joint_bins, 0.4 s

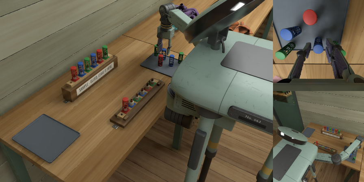R joints 89 101 -84 65 -82 100 -113, 577 -522 66, 0 0 -100, 100 0 0, 42. Torso joints 553. Base. Camera -26 730 882, 41 -65 -63, -84 -54 1

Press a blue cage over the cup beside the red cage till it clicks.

128 128 128 128 128 128 128 34 128 128 128 128
